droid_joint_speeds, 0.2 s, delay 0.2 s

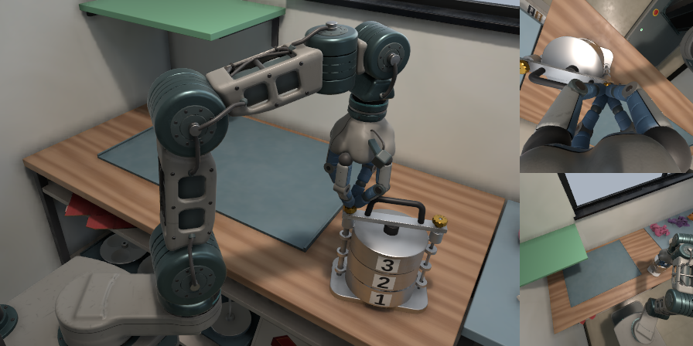R joints 55 -17 -4 89 0 95 -119, 396 -317 210, 0 0 -100, 13 99 0, 7, tips 0 -13 157, 9 0 158, 0 13 157, -9 0 155. Torso joints 480. Base. Camera -223 -524 667, 70 46 -55, 56 -83 2

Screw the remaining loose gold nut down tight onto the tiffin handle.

[0.02, -0.01, 0.00, 0.16, -0.08, -0.16, -0.04, 1.00, 0.000, 0.000, 0.000, 0.000, 0.000, 0.000, 0.000, 0.000, 0.000, 0.000, 0.000, 0.000, 0.000, 0.000, 0.000, 0.00]
